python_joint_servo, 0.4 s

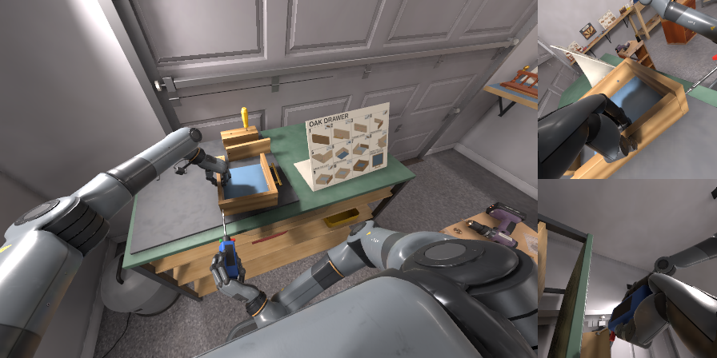R joints 27 29 -106 87 -95 -88 70, 344 34 47, 100 -7 1, 5 82 56, 36, tips 17 23 123, 26 73 125, 6 77 124, -15 69 121. L joints 69 24 -65 54 105 -68 -67, 635 5 72, -1 5 -100, 17 98 5, 8, tips 17 -32 124, 24 -58 125, 6 -57 124, -13 -56 121. Torso joints 721. Base. Camera 125 -26 634, 62 -22 -75, -33 -94 0
right.servo_j([0.478, 0.506, -1.843, 1.512, -1.666, -1.539, 1.215])
right.gripper.move(0.036)
right.move_thumb(0.017, 0.023, 0.123)
right.move_index(0.026, 0.073, 0.125)
right.move_middle(0.006, 0.077, 0.124)
right.move_ring(-0.015, 0.069, 0.121)
left.servo_j([1.206, 0.420, -1.131, 0.943, 1.826, -1.186, -1.162])
left.gripper.move(0.008)
left.move_thumb(0.017, -0.032, 0.124)
left.move_index(0.024, -0.058, 0.125)
left.move_middle(0.006, -0.057, 0.124)
left.move_ring(-0.013, -0.056, 0.121)
torso.move(0.721)
base.move(0.000, 0.000, 0.000)

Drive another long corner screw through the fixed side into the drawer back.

right.servo_j([0.481, 0.505, -1.840, 1.508, -1.665, -1.536, 1.219])
right.gripper.move(0.021)
right.move_thumb(0.023, 0.067, 0.104)
right.move_index(0.023, 0.044, 0.115)
right.move_middle(0.006, 0.061, 0.119)
left.servo_j([1.205, 0.423, -1.132, 0.949, 1.826, -1.184, -1.159])
left.gripper.move(0.000)
left.move_thumb(0.022, -0.077, 0.099)
left.move_index(0.021, -0.029, 0.109)
left.move_middle(0.006, -0.037, 0.110)
left.move_ring(-0.013, -0.051, 0.119)
